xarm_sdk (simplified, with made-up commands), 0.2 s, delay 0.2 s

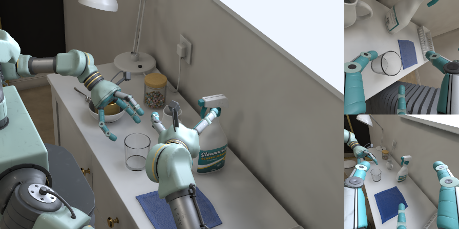R 449 -85 345, 58 75 -32, 70 -66 -28, 142, tips 0 -82 147, 71 41 147, -71 41 147. L 451 248 148, 41 -74 -54, 26 -48 84, 116, tips 0 66 147, 57 -33 147, -57 -33 147. Camera -116 -1036 1149, 40 72 -57, 89 -45 6
right.set_servo_cartesian([449.5, -84.8, 344.5, -138.7, -65.1, 8.2])
right.set_gripper_position(850)
right.move_thumb(0.0, -81.8, 146.7)
right.move_index(70.7, 40.8, 146.8)
right.move_middle(-70.7, 40.8, 146.8)
left.set_servo_cartesian([450.5, 248.5, 147.9, 122.7, -0.2, 28.8])
left.set_gripper_position(691)
left.move_thumb(0.0, 65.6, 146.7)
left.move_index(57.0, -32.9, 146.8)
left.move_middle(-57.0, -32.9, 146.8)

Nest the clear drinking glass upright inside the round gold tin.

right.set_servo_cartesian([449.4, -84.6, 344.5, -138.7, -65.2, 8.1])
left.set_servo_cartesian([452.9, 244.8, 142.4, 122.7, -0.3, 28.8])
left.set_gripper_position(692)
left.move_thumb(0.0, 65.5, 146.9)
left.move_index(57.3, -33.1, 146.7)
left.move_middle(-57.4, -33.1, 146.7)
